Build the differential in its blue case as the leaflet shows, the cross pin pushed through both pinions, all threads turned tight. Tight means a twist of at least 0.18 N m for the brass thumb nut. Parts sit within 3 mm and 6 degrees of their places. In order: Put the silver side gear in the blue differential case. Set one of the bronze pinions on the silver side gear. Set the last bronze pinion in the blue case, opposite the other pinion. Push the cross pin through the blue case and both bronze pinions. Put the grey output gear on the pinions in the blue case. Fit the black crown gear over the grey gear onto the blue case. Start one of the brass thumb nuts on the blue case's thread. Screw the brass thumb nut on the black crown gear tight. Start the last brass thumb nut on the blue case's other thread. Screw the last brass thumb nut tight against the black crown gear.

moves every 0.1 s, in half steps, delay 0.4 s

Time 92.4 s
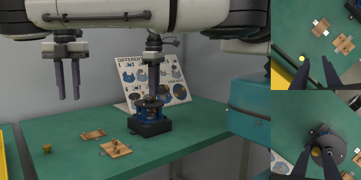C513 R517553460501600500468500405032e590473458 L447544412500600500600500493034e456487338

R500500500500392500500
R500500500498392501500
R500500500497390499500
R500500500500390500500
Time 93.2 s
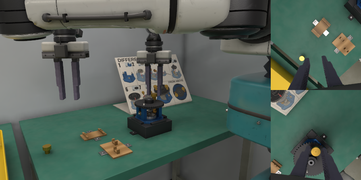C513 R517553460501600500597499474032e591478459 L447544412500600500600500493034e456487338

R500500500500392500500
R500500500499392498500
R500500500499398498500
R499500498500436500500
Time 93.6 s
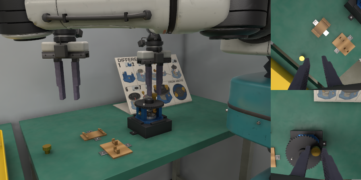C513 R517553460501600500585500553032e591479460 L447544412500600500600500493034e456487338

R500500500500478500500
hold
R500500500500500500497
hold
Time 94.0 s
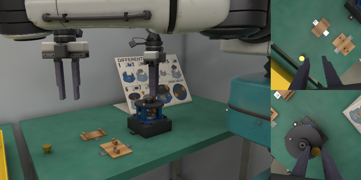C513 R517553460501600500526500597032e591481460 L447544412500600500600500493034e456487338

hold
hold
R500500500500500500497
hold
R500500500500500500497
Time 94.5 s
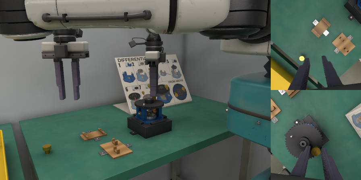C513 R517553460501600500522500598031e591481460 L447544412500600500600500493034e456487338

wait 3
R500500500500546500500e499488498
R500500500500592500500
R500500500502608499500
R500500500502608499500
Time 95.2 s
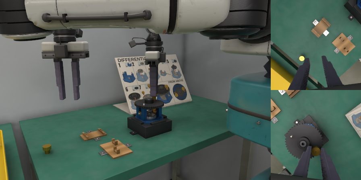C513 R517553460501600500522500598025e591481460 L447544412500600500600500493034e456487338

R500500500502608499500
R500500500501608502500
R500500500501608502500
R500500500502608499500
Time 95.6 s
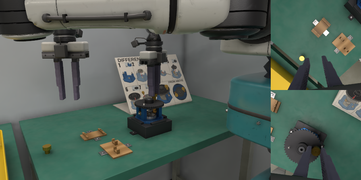C513 R517553460501600500569499573025e591479459 L447544412500600500600500493034e456487338

R500500500502608499500
R500500500500608500500
R500500500500610500500
R500500500502610499500
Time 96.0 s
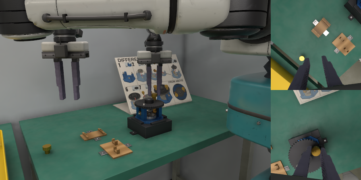C513 R517553460501600500600499500025e591478460 L447544412500600500600500493034e456487338

R500500500502608499500
R500500500503608501500e497484497
R500500500503608501500
R500500500502608499500
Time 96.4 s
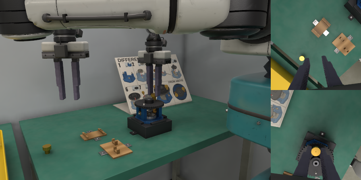C513 R517553460501600500568499427025e590477459 L447544412500600500600500493034e456487338

R500500500500608500500
R500500500502608499500
R500500500502608499500
R500500500502610499500
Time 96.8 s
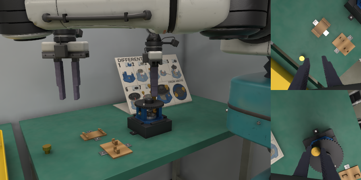C513 R517553460501600500494500400025e590474458 L447544412500600500600500493034e456487338

R500500500503610501500
R500500500502608499500
R500500500500608500500e495484493
R500498500502608499500
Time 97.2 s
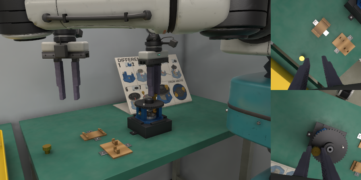C513 R517553460501600500423501436025e590473458 L447544412500600500600500493034e456487338

R500498500502608499500
R500498500502608499500
R500498500502608499500
R500498500502602499507
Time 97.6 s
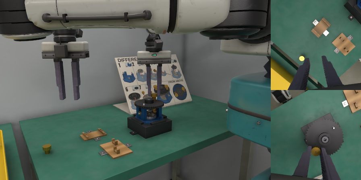C513 R517553460501600500401501513025e589470457 L447544412500600500600500493034e456487338

R500498500500564500500
R500498500500522500500
hold
hold
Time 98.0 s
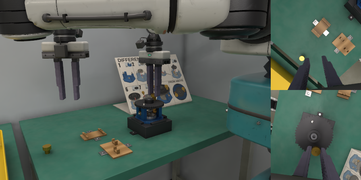C513 R517553460501600500441501581025e588467455 L447544412500600500600500493034e456487338

hold
R500502500500492500500
R500502500500454500500
R500500500498414501500
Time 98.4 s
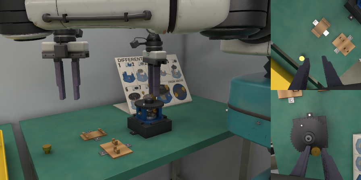C513 R517553460501600500466501594032e588466455 L447544412500600500600500493034e456487338

R500500500498396501500
R501500502500392500500
R500500500500392500500
R499500498498392501500
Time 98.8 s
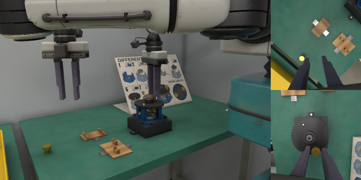C513 R517553460501600500453501588032e588467455 L447544412500600500600500493034e456487338

R502500499498392501500
R500500500498392501500
R500500500500392500500
R500500500500390500500
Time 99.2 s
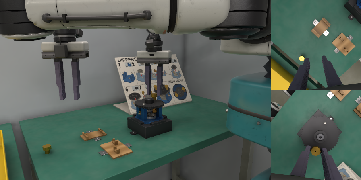C513 R516553460501600500404501528032e589470457 L447544412500600500600500493034e456487338

R500500500498390501500e501504502
R500502500498392501500
R498500501500392500500
R500500500500392500500
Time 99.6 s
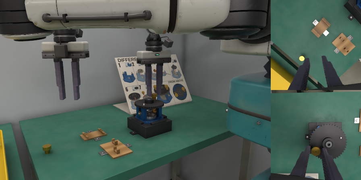C513 R517553460501600500414501449032e590472458 L447544412500600500600500493034e456487338

R500500500498392501500
R500500500497392499500
R500500500499392498500
R500500500500392500500
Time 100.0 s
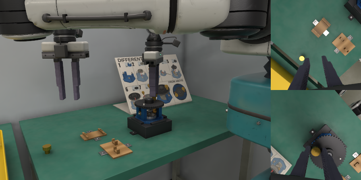C513 R517553460501600500479500402032e590474458 L447544412500600500600500493034e456487338

R500500500498392501500
R500500500498392501500
R500500500498392501500
R500500500500390500500
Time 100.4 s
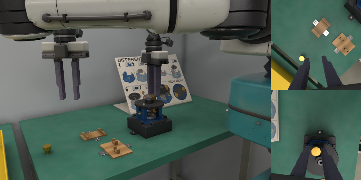C513 R517553460501600500556499417032e590476459 L447544412500600500600500493034e456487338

R500500500500390500500
R500500500499392498500
R500502500497392499500
R499500498498392501500
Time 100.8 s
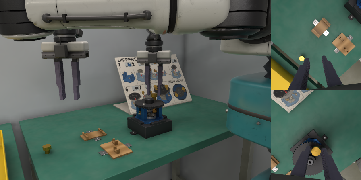C513 R517553460501600500599499485032e591478460 L447544412500600500600500493034e456487338

R500500500500392500500e500500500
R501500502500398500500
R500500500500436500500
R500500500500478500500
